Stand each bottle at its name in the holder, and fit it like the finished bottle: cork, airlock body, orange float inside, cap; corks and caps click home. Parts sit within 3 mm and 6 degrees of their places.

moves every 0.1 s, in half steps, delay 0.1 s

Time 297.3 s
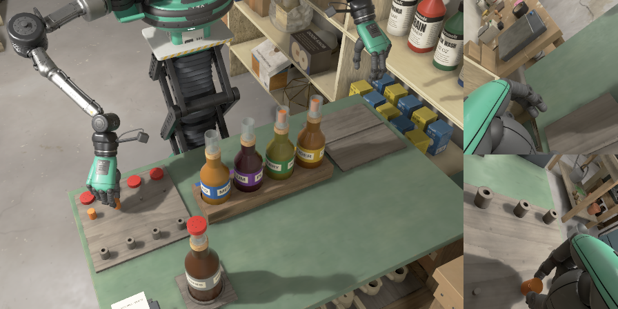C547 R409752448500600501489501401007t515530625i515561626m507544569r490540561l478540555e353667523 L587701519500600500452500588053t515487624i524420626m507419625r490460566l478460559e580658626

R524440507500494500500
R539428514500490500500
R555420519500488500500
R567416522500486500500
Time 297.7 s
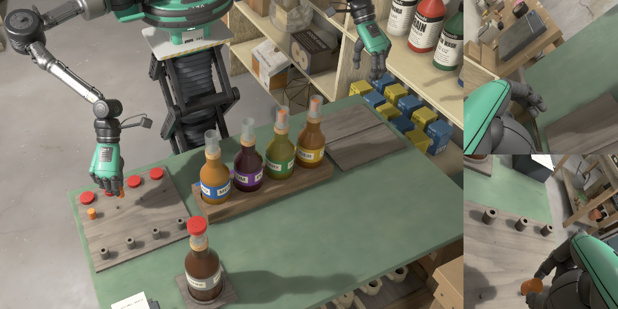C547 R416737450500600500494500400007t515530625i515561626m507544569r490540561l478540555e352665525 L587701519500600500452500588053t515487624i524420626m507419625r490460566l478460559e580658626

R577414522500484500500
R579416522500484500500
R581418522500486500500
R583420522502486500500
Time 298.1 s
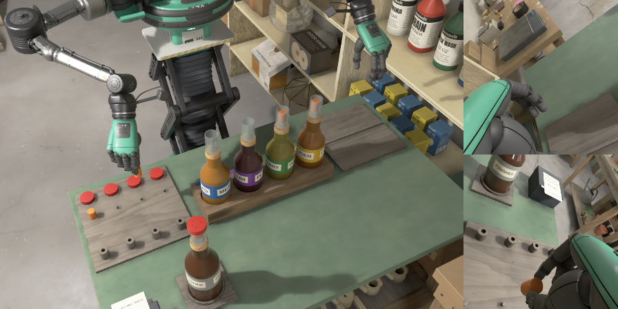C547 R432720455500600500505500400007t515530625i515561626m507544569r490540561l478540555e355662521 L587701519500600500452500588053t515487624i524420626m507419625r490460566l478460559e580658626

R587422523502486500500e542476464
R589424521500486500500
R589426519500486500500
R591430519500486500500
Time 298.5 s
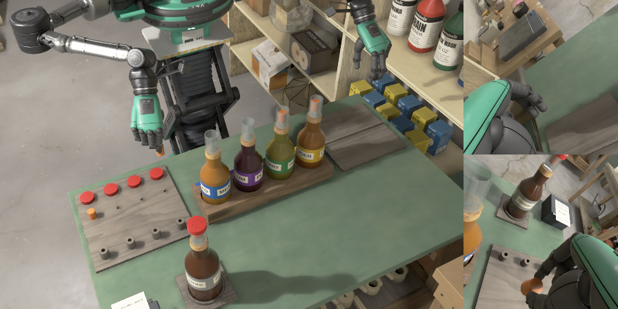C547 R447707458500600500513500401007t515530625i515561626m507544569r490540561l478540555e362659515 L587701519500600500452500588053t515487624i524420626m507419625r490460566l478460559e580658626

R593432517500486500500
R595436517500484498500
R597438513500484498500e576468470
R600442511500482500500
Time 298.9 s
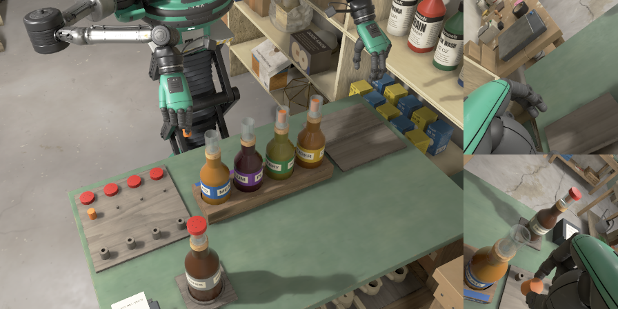C547 R468692462500600500525500403007t515530625i515561626m507544569r490540561l478540555e379653506 L587701519500600500452500588053t515487624i524420626m507419625r490460566l478460559e580658626

R606450508500482500500
R606460506500480498500
R602472497500480498500t501507498i501494499m500500499r500501499
R593482493500480500500
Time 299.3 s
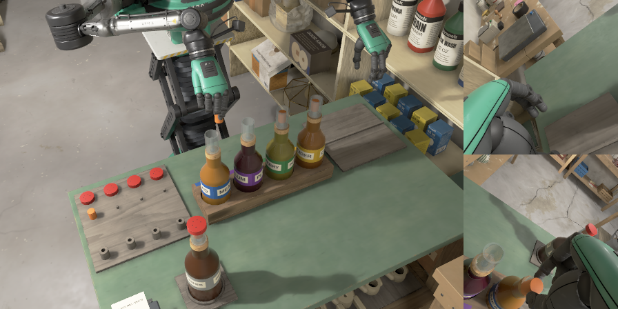C547 R489684462500600501538501407007t515530625i515561626m507544569r490541561l478540555e396649502 L587701519500600500452500588053t515487624i524420626m507419625r490460566l478460559e580658626

R571494492500486500500e564494497
R544500492498490498500e538494500
R520500495
hold
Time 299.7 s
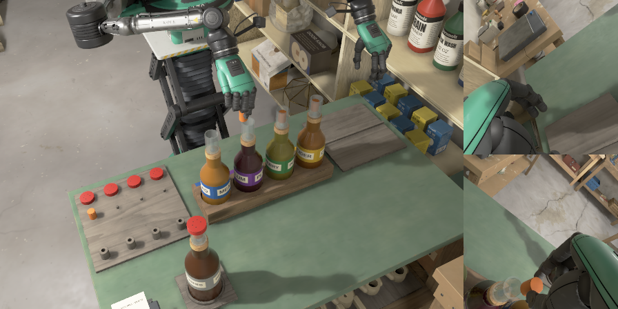C547 R500683461499600500545501411007t516531625i515561627m507544568r490541560l478540555e406648501 L587701519500600500452500588053t515487624i524420626m507419625r490460566l478460559e580658626

hold
hold
hold
hold
hold
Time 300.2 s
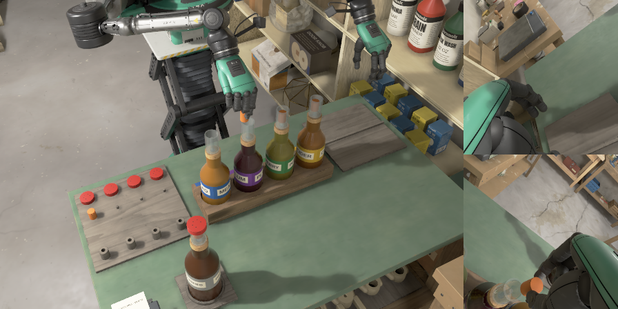C547 R500683461500600500545500411007t516531625i515561627m507544568r490541560l478540555e406648501 L587701519500600500452500588053t515487624i524420626m507419625r490460566l478460559e580658626

R498502500
hold
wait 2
R502500504
R504502506
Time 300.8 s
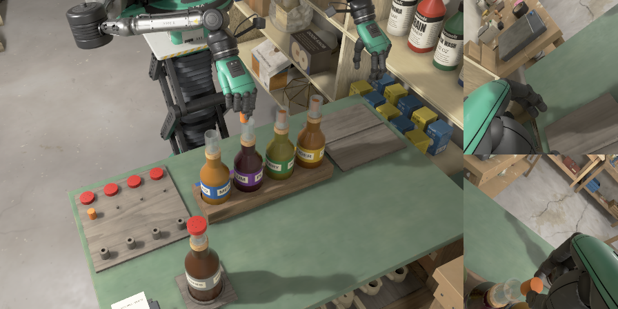C547 R500683461500600500545500411007t516531625i515561627m507544568r490541560l478540555e405648501 L587701519500600500452500588053t515487624i524420626m507419625r490460566l478460559e580658626

R507508510
R509514511498500500500
R509518511
R508520506
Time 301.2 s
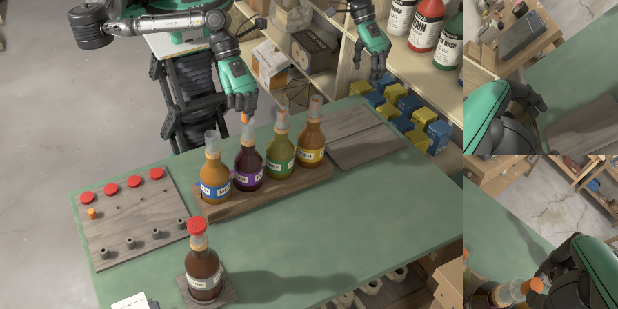C547 R501685462500600499545499411007t516531625i515561627m507544568r490541560l478540555e406649501 L587701519500600500452500588053t515487624i524420626m507419625r490460566l478460559e580658626

R504522502
R500522500
R498516500
R498510500
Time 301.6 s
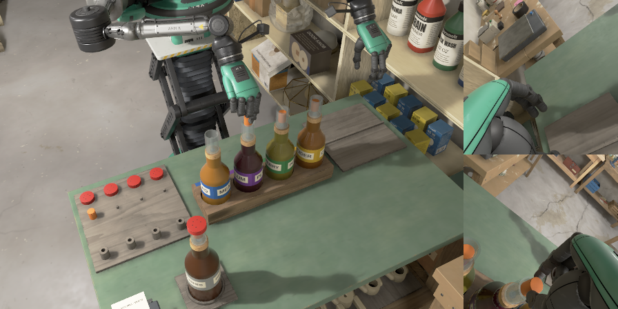C547 R502690463500600499545499411007t516531625i515561627m507544568r490541560l478540555e406651501 L587701519500600500452500588053t515487624i524420626m507419625r490460566l478460559e580658626

R500504500
hold
hold
Rt500505499i501494498
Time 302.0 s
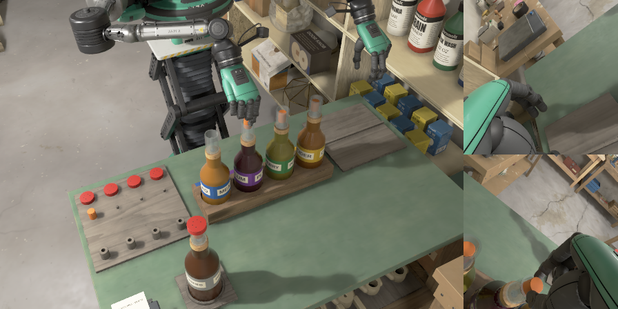C547 R502691463500600499545499411007t516531625i515561627m507544568r490541560l478540555e406651501 L587701519500600500452500588053t515487624i524420626m507419625r490460566l478460559e580658626

Rt500502500i500498500
Rt500499500i500501500
Rt500499500i500502500
Rt500498500i500502500
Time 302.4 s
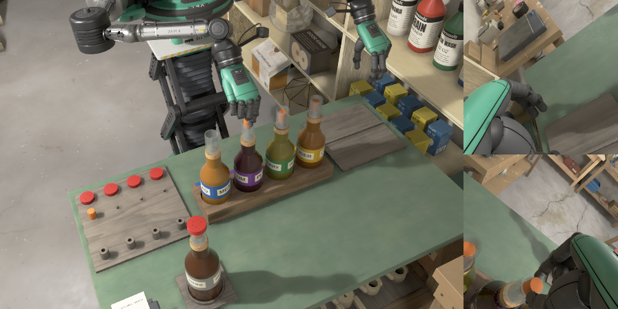C547 R502691463500600499545499411009t515529625i515563627m507544568r490541560l478540555e406651501 L587701519500600500452500588053t515487624i524420626m507419625r490460566l478460559e580658626

Rt500498500i499503500
Rt500495499i499506499m500500501r500500501l500500501
Rt500496500m500500502r500500502l500500502
Rt500499500i500503499m500499504r500498503
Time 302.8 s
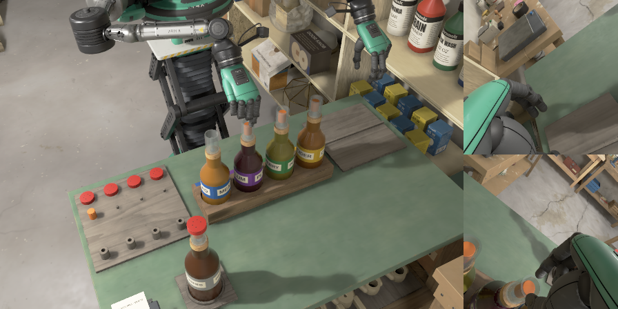C547 R502691463500600499545499411015t515525624i515567626m507544569r490541561l478540556e406651501 L587701519500600500452500588053t515487624i524420626m507419625r490460566l478460559e580658626

Rr500499503l500500502
Ri500499500m500500503r500499503
Rl500500501
Rm499500502r500500502l500500501
Rl501499502
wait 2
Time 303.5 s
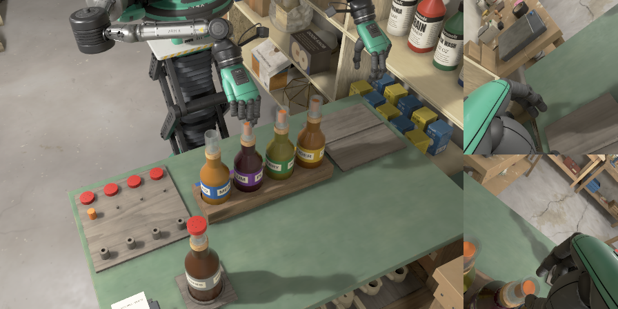C547 R502691463500600499545499411014t515526625i515568626m506543574r490540566l479539559e406651501 L587701519500600500452500588053t515487624i524420626m507419625r490460566l478460559e580658626

R492492500500502500500
R478486497500504500500t500498500i500502500
R454476492500508500500
R429474484500514500500i500501500
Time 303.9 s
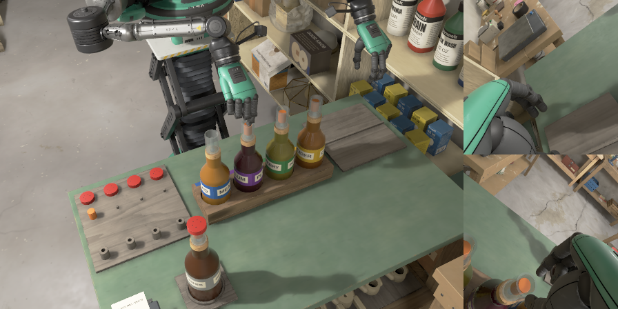C547 R498688462500600499543499409016t515525625i515569626m506543574r490540566l479539560e403651501 L587701519499600500452500588053t515487624i524420626m507419625r490460566l478460559e580658626

R405478479500518500500e428492506
R391492476500518500500e417496514
R385506476500518502500e411502517
R387520476502516502500e413514521
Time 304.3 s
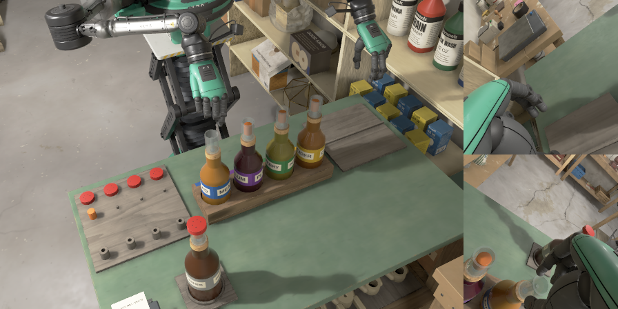C547 R477686458500600499531499405017t515524625i515569626m506543574r490540566l479539560e387650504 L587701519499600500452500588053t515487624i524420626m507419625r490460566l478460559e580658626

R389528476502516500500e419516526
R391540478502514500500
R393544478500514500500
R395550478500514502500
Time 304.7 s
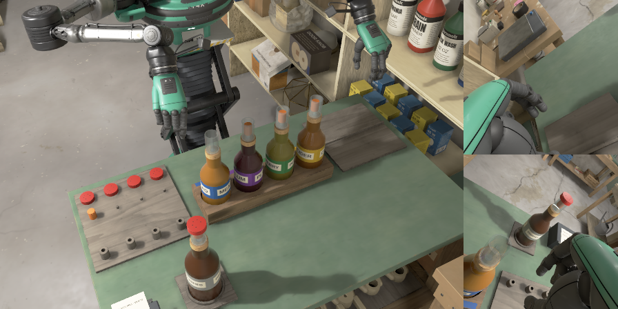C547 R458692454500600499522499403017t515524625i515569626m506543574r490540566l479539560e374653508 L587701519499600500452500588053t515487624i524420626m507419625r490460566l478460559e580658626

R397554479500514502500
R399558479502514502500
R401562479502514500500
R403564481500512500500
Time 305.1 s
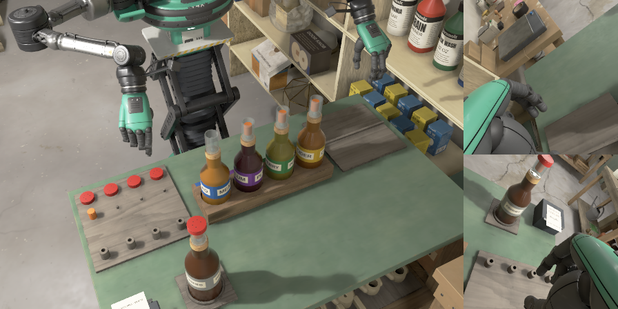C547 R438703450500600500513500401017t515524625i515569626m506543574r490540566l479539560e361658516 L587701519500600500452500588053t515487624i524420626m507419625r490460566l478460559e580658626

R405568483500512500500
R407570481500512500500
R411574481500514500500
R413576481500514502500
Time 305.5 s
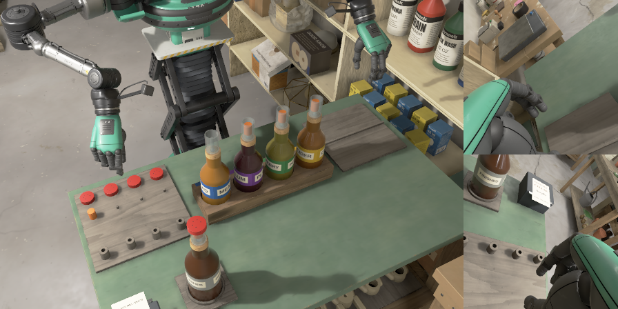C547 R417719446500600500503500400017t515524625i515569626m506543574r490540566l479539560e351662526 L587701519500600500452500588053t515487624i524420626m507419625r490460566l478460559e580658626

R415578483500514502500
R417580484500512500500
R423578486498512500500
R435572487498512500500
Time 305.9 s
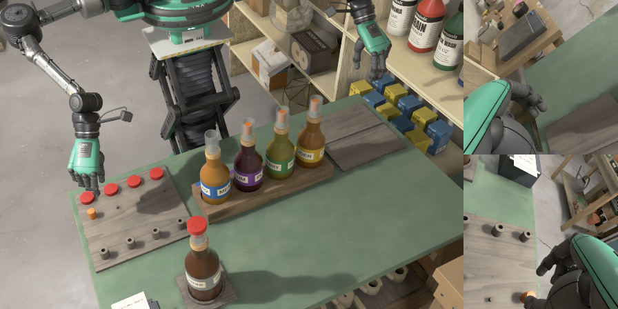C547 R400735443500600500494500400017t515524625i515569626m506543574r490540566l479539560e347664530 L587701519500600500452500588053t515487624i524420626m507419625r490460566l478460559e580658626

R452554491500510500500
R470534494500506500500
R486516497
hold
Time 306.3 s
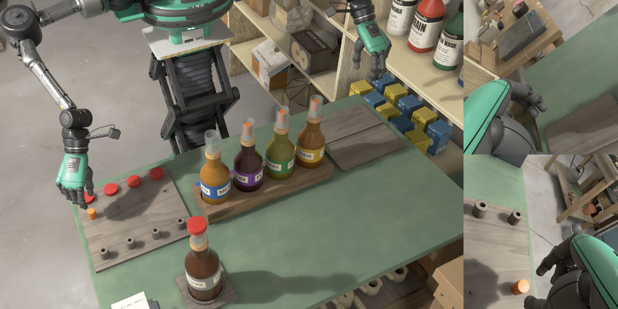C547 R393743442500600500489500401017t515524625i515569626m506543574r490540566l479539560e347665530 L587701519500600500452500588053t515487624i524420626m507419625r490460566l478460559e580658626

hold
hold
R502510498
R502524496
R502538494e513500483
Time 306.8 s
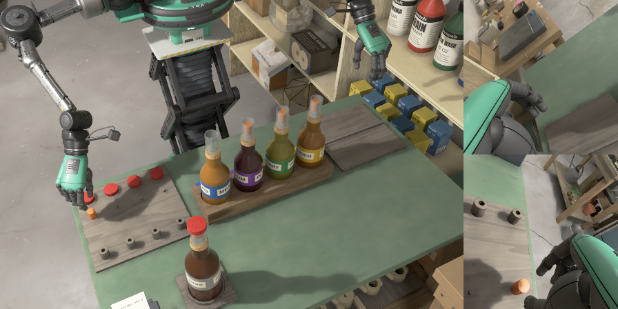C547 R393745441500600500489500401017t515524625i515569626m506543574r490540566l479539560e348666529 L587701519500600500452500588053t515487624i524420626m507419625r490460566l478460559e580658626

R502542494t500503499i500498499e515504483
R502534494t500502500i500498500
R500528502
hold
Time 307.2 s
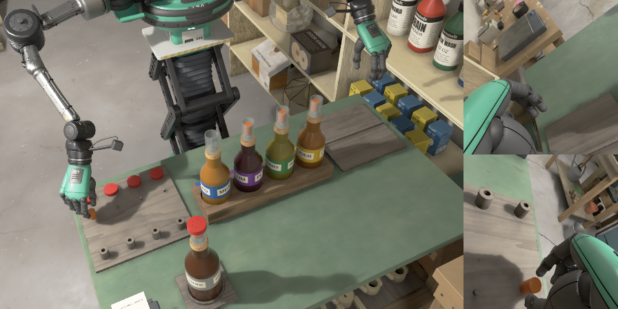C547 R394753440500600500489500401014t515526625i515568626m506543574r490540566l479539560e350667526 L587701519500600500452500588053t515487624i524420626m507419625r490460566l478460559e580658626

R500504502
hold
Rt500503500i500496500
Rt500506500i500494500
Ri500494500
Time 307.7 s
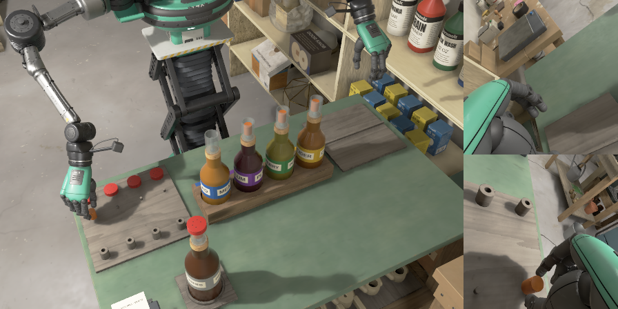C547 R394753440500600500489500401012t515527625i515566626m506543574r490540566l479539560e350667526 L587701519500600500452500588053t515487624i524420626m507419625r490460566l478460559e580658626

Rt499505500i500493500
Rt499502499i500496499
Rt500505498i501494498m500501498r500501498l500500498
Rm500500497r500500497
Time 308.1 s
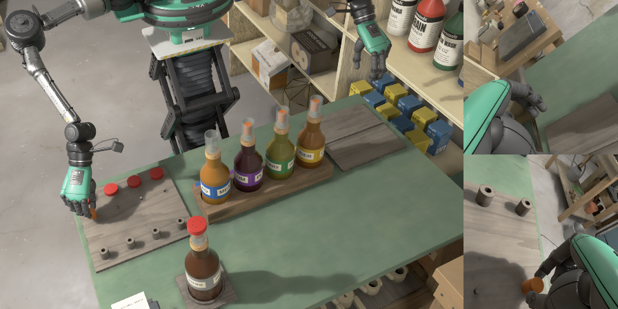C547 R394753440500600500489500401007t515530625i515562626m506543574r490540566l479539560e350667526 L587701519500600500452500588053t515487624i524420626m507419625r490460566l478460559e580658626

Rt501508498i501494498l500500497
Rt501507499i501494499m500500497r500500497
Rm500500497l500501498
hold
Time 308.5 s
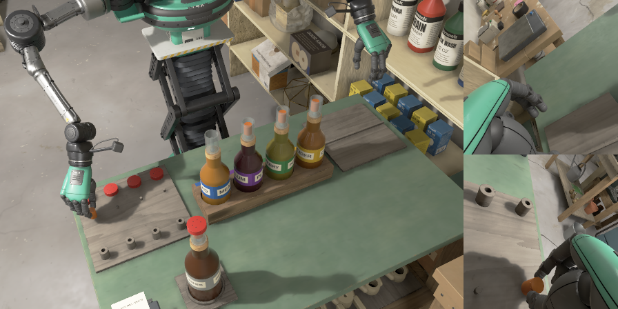C547 R394753440500600500489500401007t515531625i516562626m506544571r490540563l479539557e350667526 L587701519500600500452500588053t515487624i524420626m507419625r490460566l478460559e580658626

Ri501493498m500500498r500501498
R500496500
R500490500
R502478500
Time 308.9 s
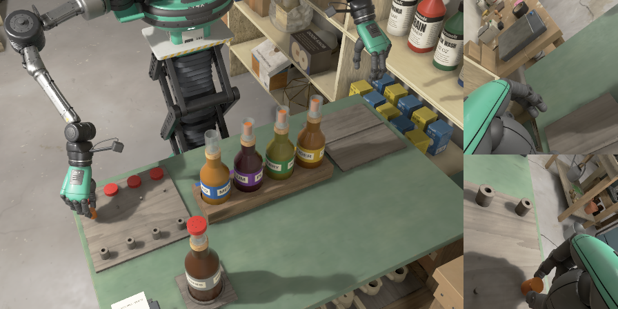C547 R394753440500600500489500401007t515531625i516561626m506544568r490541561l479540556e350667527 L587701519500600500452500588053t515487624i524420626m507419625r490460566l478460559e580658626

R506464500
R518448501500498500500
R536432504500494500500
R556422507500492500500
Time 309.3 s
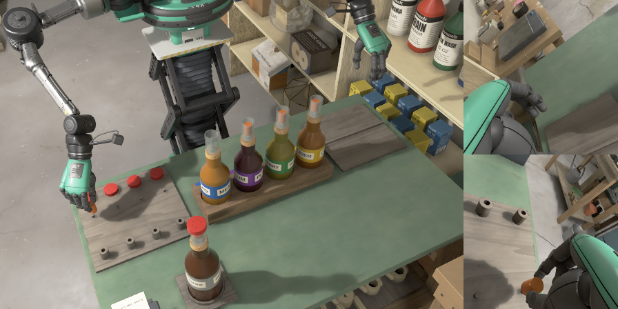C547 R397743441500600500491500400007t515531625i516561626m506544568r490541560l479540556e349665528 L587701519500600500452500588053t515487624i524420626m507419625r490460566l478460559e580658626

R572416508500490500500
R584416510502488500500
R588416511502488500500
R588418511500488500500
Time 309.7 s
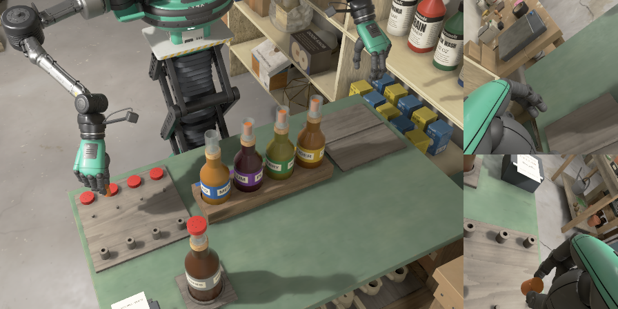C547 R412727443500600500498500400007t515531625i516561626m506544568r490541560l479540555e351663525 L587701519500600500452500588053t515487624i524420626m507419625r490460566l478460559e580658626

R588418509500488500500e532484468
R588420511500490500500e538480464
R590420511500490500500e542476462
R591424513500490500500
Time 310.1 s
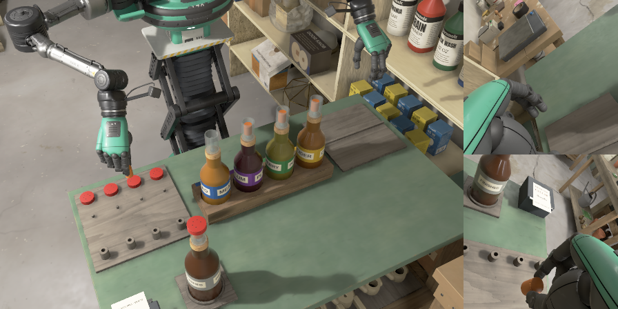C547 R430711445499600500506500400007t515531625i516561626m506544568r490541560l479540555e358660518 L587701519500600500452500588053t515487624i524420626m507419625r490460566l478460559e580657626

R594424511500488500500
R596426511500488498500
R596430511502488498500
R597432513500488500500
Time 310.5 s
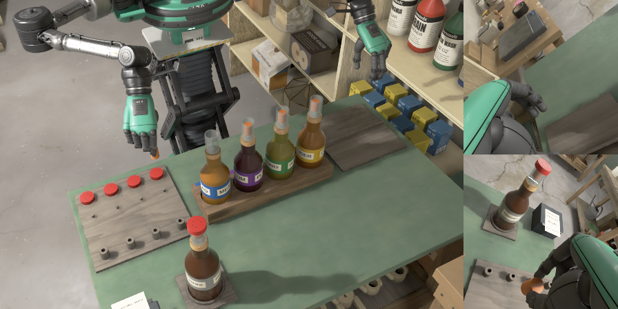C547 R449696447500600500514500401007t515531625i516561626m506544568r490541560l479540555e369656510 L587701519500600500452500588053t515487624i524420626m507419625r490460566l478460559e580658626

R601436513500486500500e574468468
R601446515500486500500e575468474 Le502494500
R597456513500484500500
R581476512500486500500
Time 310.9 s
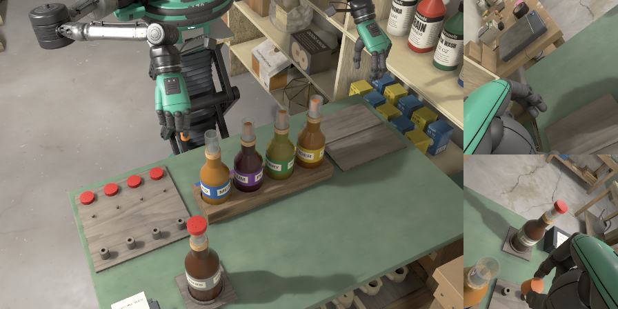C547 R469685449499600501524501403007t515531625i516561626m506544568r490541560l479540555e384650504 L587701519500600500452500588053t515487624i524420626m507419625r490460566l478460559e580657626

R558482509498488498500
R530494506
R510498503
hold
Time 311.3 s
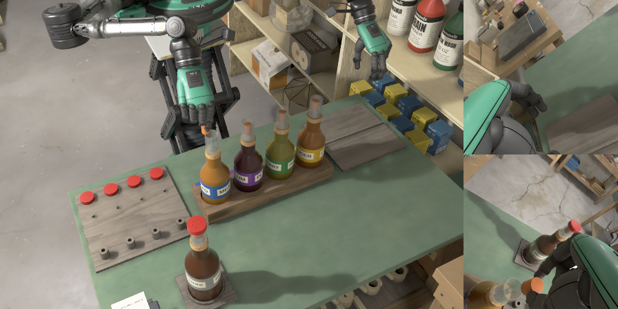C547 R477683450500600500529500404007t515531625i516561626m506544568r490541560l479540555e390649503 L587701519500600500452500588053t515487624i524420626m507419625r490460566l478460559e580657626

R500500500
Rt502507498l500500499
hold
hold
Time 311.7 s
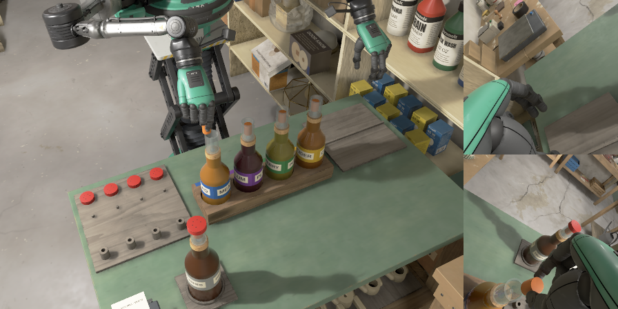C547 R477683450500600500529500404006t517531625i516561626m506544568r490541560l478540555e390649503 L587701519500600500452500588053t515487624i524420626m507419625r490460566l478460559e580657626

R500502502
R504504504502500500500
R508510506502500502500
R512514507504500504500
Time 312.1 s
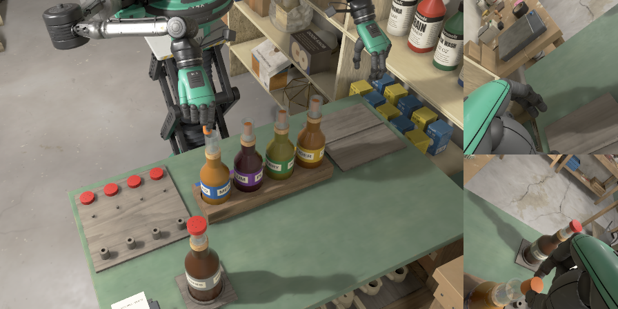C547 R478684451499600501529501404006t517531625i516561626m506544568r490541560l478540555e391649503 L587701519500600500452500588053t515487624i524420626m507419625r490460566l478460559e580657626

R510520507
R508522506
R504524504t499507498
R502522502
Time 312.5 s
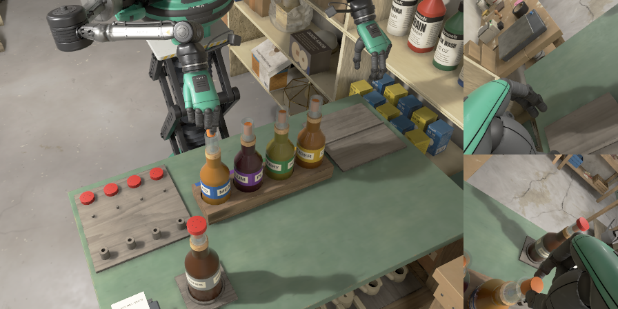C547 R479688452498600502529503404006t517531625i516561626m506544568r490541560l478540555e392651502 L587701519500600500452500588053t515487624i524420626m507419625r490460566l478460559e580657626

R500516500
R500510500
hold
hold
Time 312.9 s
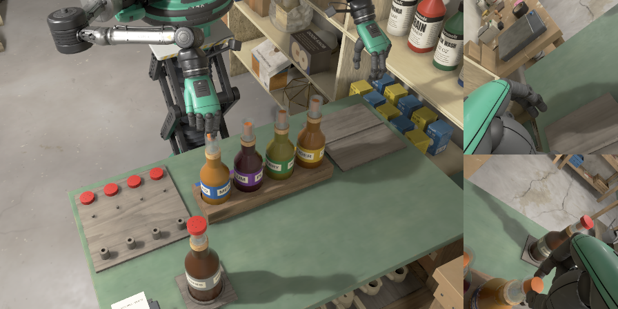C547 R479691452498600502529502404006t516531624i516561626m506544568r490541560l478540555e392652502 L587701519500600500452500588053t515487624i524420626m507419625r490460566l478460559e580657626

R498500500
hold
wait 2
R498500502
hold
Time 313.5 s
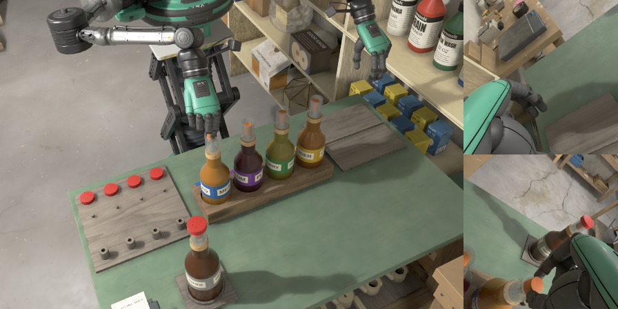C547 R479691452498600502529502404006t516531624i516561626m506544568r490541560l478540555e392652502 L587701519500600500452500588053t515487624i524420626m507419625r490460566l478460559e580657626

Rt500505499i500495499
Rt500502500i500498500
R500500500t500499500i500501500
Rt500499500
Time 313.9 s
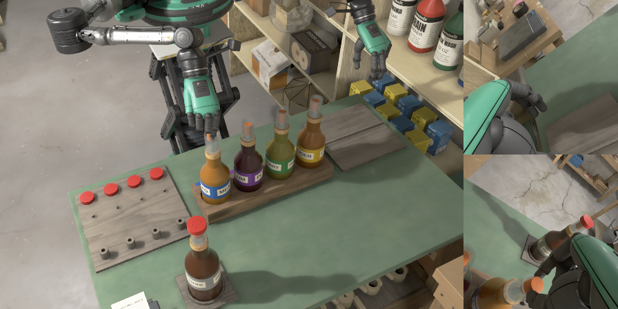C547 R479691452498600502529502404007t516531625i515562626m506544568r490541560l478540555e392652502 L587701519500600500452500588053t515487624i524420626m507419625r490460566l478460559e580657626

Rt500498500i500502500
Rt500498500i500503500
Rt500495500i499507500m500500501r500500501l500500501
Rt500497500i499506499m500500502r500500502l500499502
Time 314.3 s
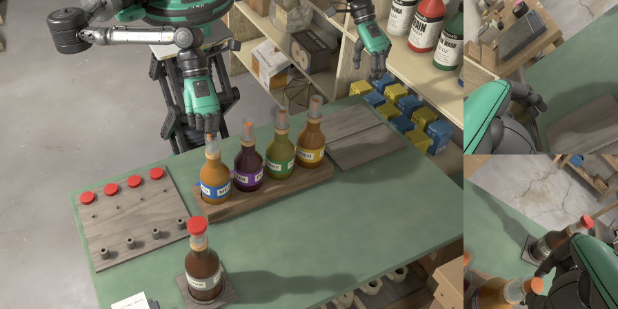C547 R479691452498600502529502404011t516528625i516564626m506544568r490541560l478540555e392652502 L587701519500600500452500588053t515487624i524420626m507419625r490460566l478460559e580657626

Ri499505499m500499504r500500503l501498503
Ri499502499r499500503l501499503
Ri500499500m500500502l500500502
Rt499501500i500498500m500500502r500500502
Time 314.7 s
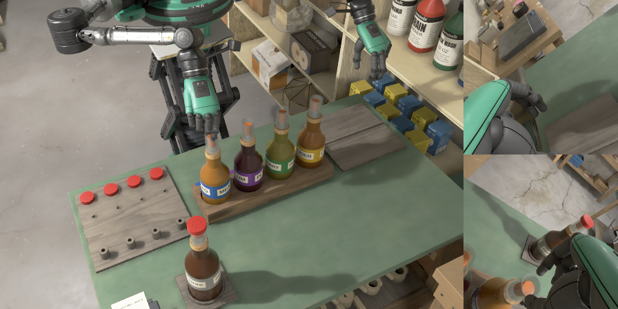C547 R479691452498600502529502404016t516526625i515570625m506543572r490541564l479539558e392652502 L587701519500600500452500588053t515487624i524420626m507419625r490460566l478460559e580657626

Rr500500502l500500501
Rm500501502
Rm500501501r500499501
hold
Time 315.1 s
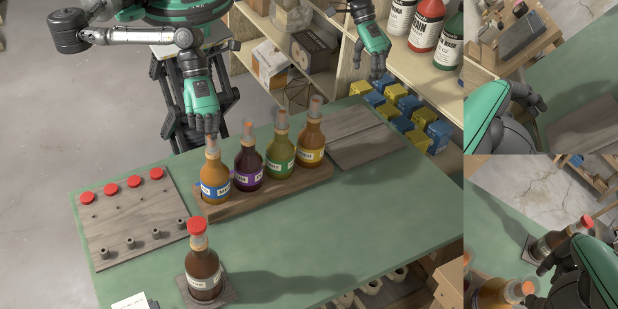C547 R479691452498600502529502404014t515526625i515568625m506543574r490541565l478539559e392652502 L587701519500600500452500588053t515487624i524420626m507419625r490460566l478460559e580657626

hold
R500496504498500498500
R498492508
R495492518498500498500
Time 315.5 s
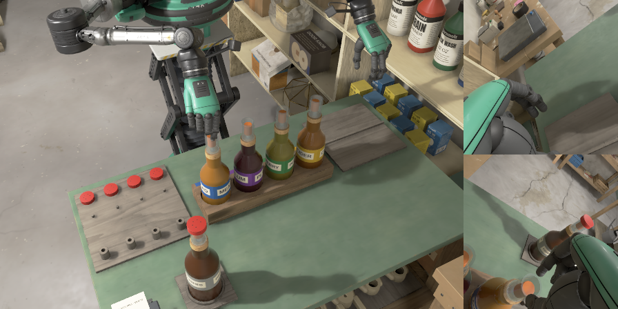C547 R479691452499600501529502404014t515526625i515568625m506544574r490540566l479539559e391652502 L587701519500600500452500588053t515487624i524420626m507419625r490460566l478460559e580657626

R493494526498500498500e480492505
R495500528
R497506524
R497514514
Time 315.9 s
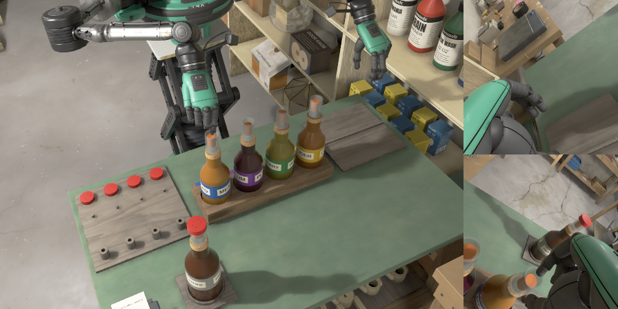C547 R478690457500600500529500404014t515526625i515568625m506544574r490540566l479539559e388651503 L587701519500600500452500588053t515487624i524420626m507419625r490460566l478460559e580657626

R498518506
R500518500
R500514500
R500506498
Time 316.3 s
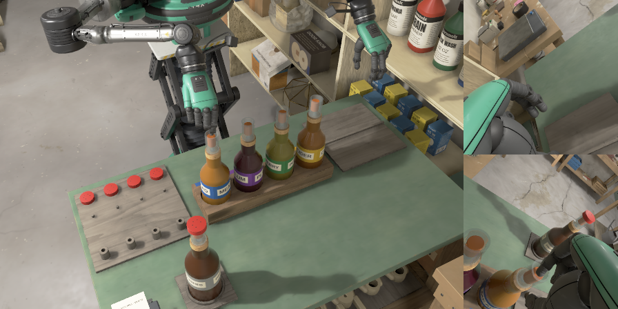C547 R478693458500600500529500404014t515526625i515568625m506544574r490540566l479539559e388652503 L587701519500600500452500588053t515487624i524420626m507419625r490460566l478460559e580657626

hold
R500504496
R500504494
hold
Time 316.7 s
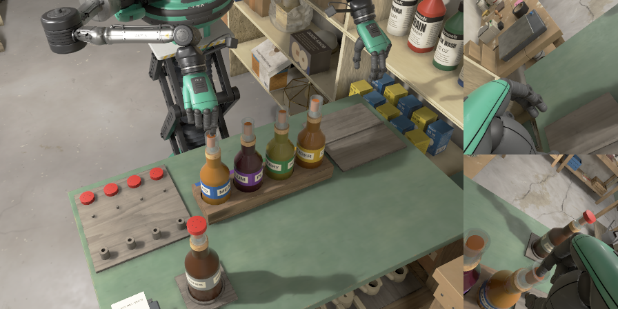C547 R478693458500600500529500404013t515526625i515566625m506544574r490540566l479539559e388653503 L587701520500600500452500588053t515487624i524420626m507419625r490460566l478460559e580657626

R500504496
Ri499502501
Ri499503501
R498498498
